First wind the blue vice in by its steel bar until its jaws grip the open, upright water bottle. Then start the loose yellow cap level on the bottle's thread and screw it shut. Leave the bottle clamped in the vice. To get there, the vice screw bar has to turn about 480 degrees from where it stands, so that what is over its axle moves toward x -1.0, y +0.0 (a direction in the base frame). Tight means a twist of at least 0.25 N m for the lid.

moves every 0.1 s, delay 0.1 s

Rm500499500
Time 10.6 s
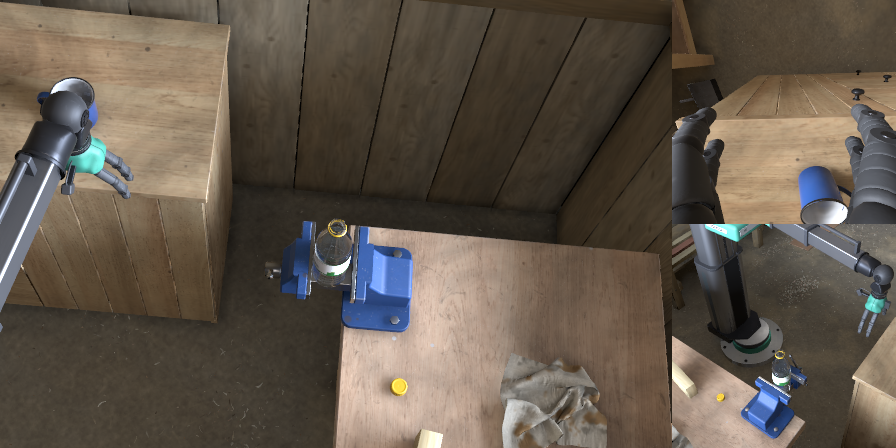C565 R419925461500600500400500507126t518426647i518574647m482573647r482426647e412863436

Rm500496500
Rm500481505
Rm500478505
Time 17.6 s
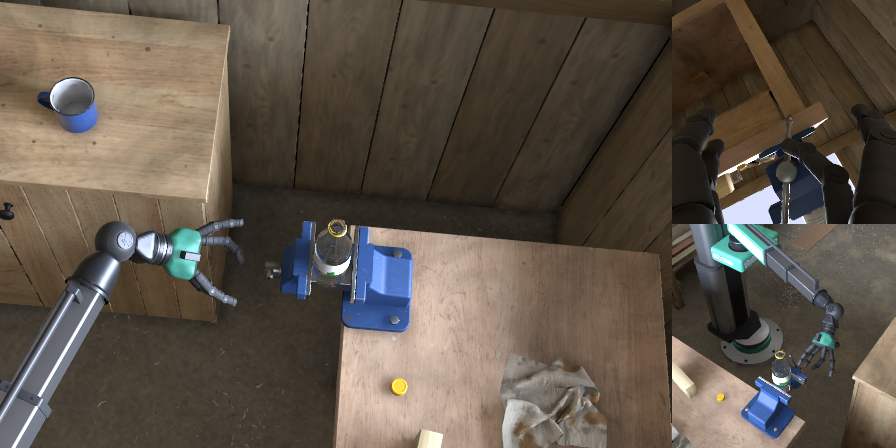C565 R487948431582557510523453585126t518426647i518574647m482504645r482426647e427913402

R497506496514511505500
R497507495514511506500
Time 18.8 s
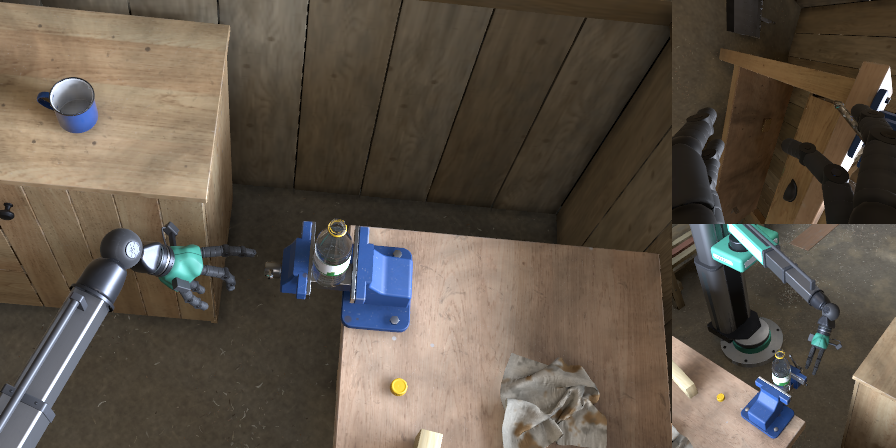C565 R483956425571570505568430519126t518426647i518574647m482504645r482426647e429913399

R498505496512513505500
R498505496512514505500
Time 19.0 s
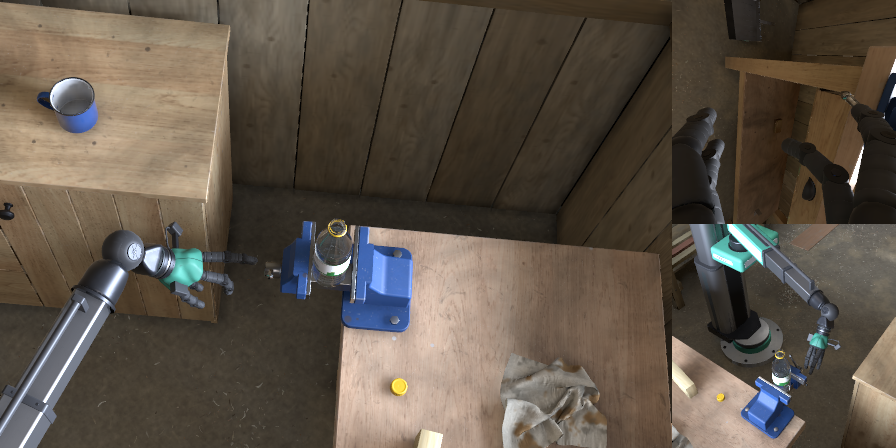C565 R483957424569572505571431509126t518426647i518574647m482504645r482426647e429913398

R499505496511514505500
R499505497511514505500
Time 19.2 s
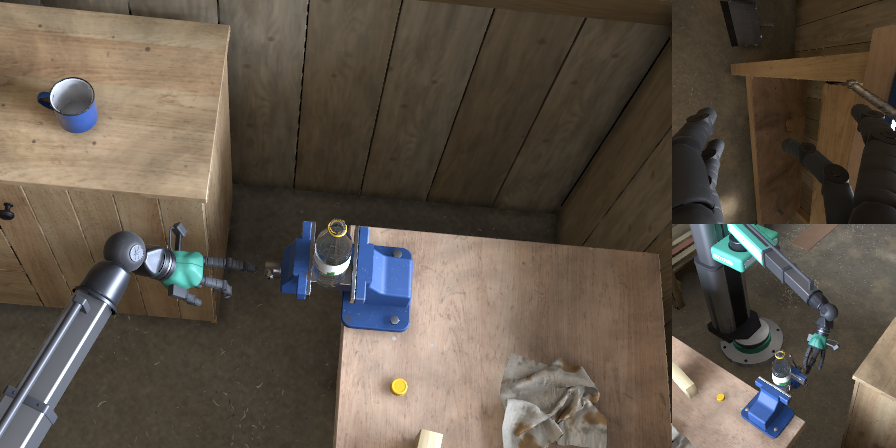C565 R482959423566575504575434491126t518426647i518574647m482504645r482426647e431913398

R499506497511514504500
R500506497511514504500
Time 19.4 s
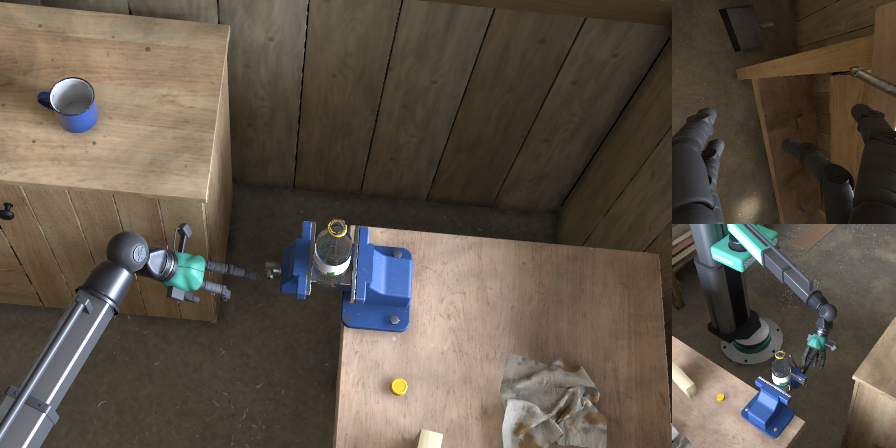C565 R482960422564577503575438478126t518426647i518574647m482504645r482426647e432913397

R503505498511514505500
R512505501509512505500
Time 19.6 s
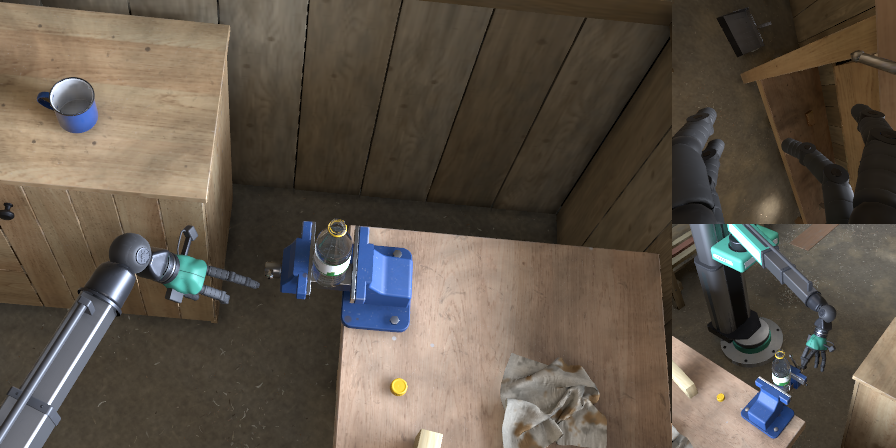C565 R482961422562578503574442468126t518426647i518574647m482504645r482426647e432913397

R520505505506509504500
R521505512503505504500
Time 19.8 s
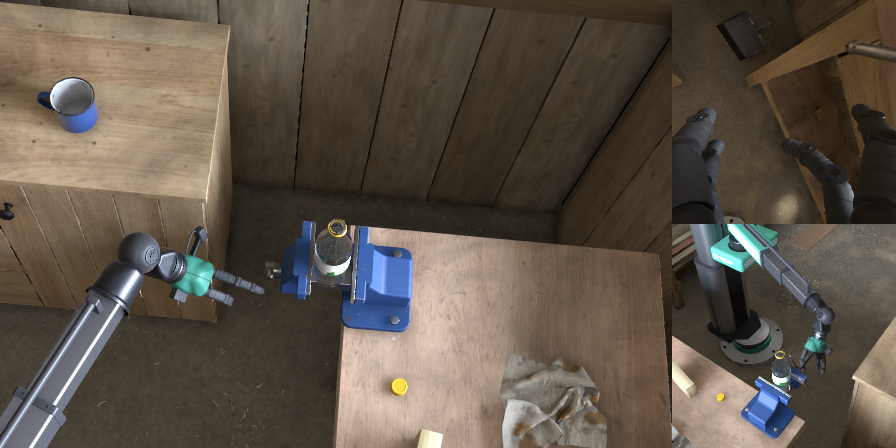C565 R487962423559580503573448456126t518426647i518574647m482504645r482426647e439913399

R516503519
R510499525500500500500
